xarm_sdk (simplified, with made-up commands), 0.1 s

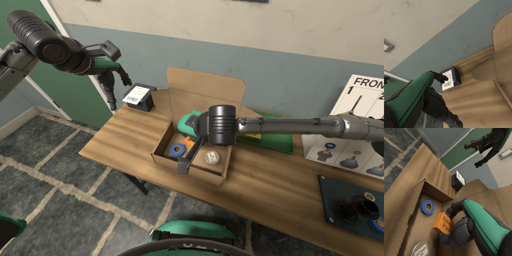R 401 24 112, 24 -18 -95, 60 80 0, 39, tips 15 20 124, 24 73 125, 7 73 125, -10 42 56, -22 42 51. L 482 262 218, 0 0 -100, -100 0 0, 96, tips 15 12 123, 23 -106 124, 6 -106 125, -10 -40 67, -22 -39 60. Base. Head 5 45. Camera 135 7 507, 61 6 -79, 8 -100 -1
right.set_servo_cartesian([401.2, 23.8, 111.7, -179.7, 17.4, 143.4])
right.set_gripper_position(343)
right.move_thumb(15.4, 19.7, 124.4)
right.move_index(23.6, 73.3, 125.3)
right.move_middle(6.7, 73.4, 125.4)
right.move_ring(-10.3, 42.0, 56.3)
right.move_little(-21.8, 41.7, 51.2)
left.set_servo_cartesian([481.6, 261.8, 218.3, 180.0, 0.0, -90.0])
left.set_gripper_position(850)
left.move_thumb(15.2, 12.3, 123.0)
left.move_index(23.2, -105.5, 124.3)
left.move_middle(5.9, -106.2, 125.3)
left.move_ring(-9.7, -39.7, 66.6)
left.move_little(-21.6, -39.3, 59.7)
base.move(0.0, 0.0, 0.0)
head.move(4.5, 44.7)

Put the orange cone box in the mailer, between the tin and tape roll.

right.set_servo_cartesian([401.4, 23.9, 78.3, -179.8, 17.4, 143.4])
right.set_gripper_position(215)
right.move_thumb(16.2, 34.7, 121.6)
right.move_index(23.6, 65.3, 124.3)
right.move_middle(6.4, 65.3, 123.4)
right.move_ring(-10.3, 43.0, 55.3)
right.move_little(-21.3, 41.3, 51.5)
left.set_servo_cartesian([481.6, 261.7, 218.3, 180.0, 0.0, -90.0])
left.move_thumb(15.1, 12.0, 123.1)
left.move_index(23.1, -105.7, 124.2)
left.move_middle(6.0, -106.2, 125.3)
left.move_ring(-9.7, -39.7, 67.2)
left.move_little(-21.4, -39.3, 59.6)
base.move(0.0, 0.1, 0.0)
